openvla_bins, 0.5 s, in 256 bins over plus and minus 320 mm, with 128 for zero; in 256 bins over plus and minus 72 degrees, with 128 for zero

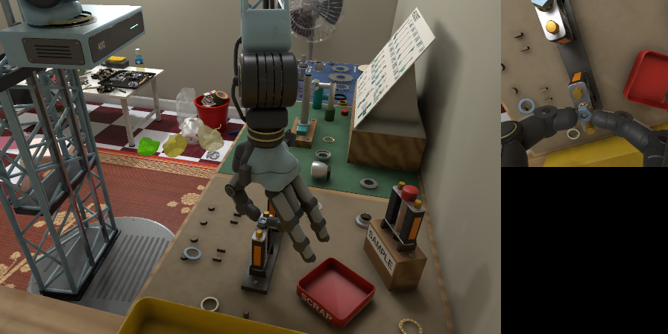R 24 103 716, -1 84 54, 81 32 -49, 16, tips 0 -20 157, 30 110 168, 0 19 159, -30 113 166. Base. Camera 1359, 0 -84 -54

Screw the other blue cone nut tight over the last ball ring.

128 128 129 128 52 79 20 128 130 128 128 134 124 128 127 128 128 132 124 128 128 128
